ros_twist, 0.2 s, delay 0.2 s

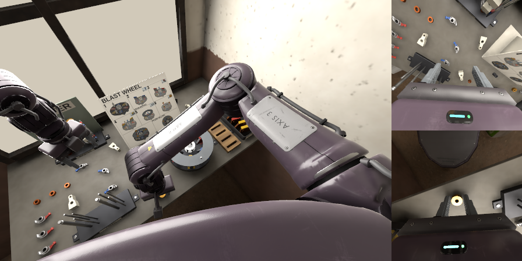R 295 85 815, 0 0 -100, -14 99 0, 33. L 437 306 984, 0 0 -100, 81 -59 0, 78. Base. Camera 126 -12 1477, 55 -12 -83, -21 -98 0

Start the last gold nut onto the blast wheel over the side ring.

right_twist: {linear: {x: -0.003, y: 0.002, z: 0.048}, angular: {x: 0.00, y: 0.00, z: 0.00}}
right_gripper: {position: 0.000}
left_twist: {linear: {x: 0.000, y: 0.000, z: 0.000}, angular: {x: 0.00, y: 0.00, z: 0.00}}
left_gripper: {position: 0.078}
cmd_vel: {linear: {x: 0.000, y: 0.000}, angular: {z: 0.00}}
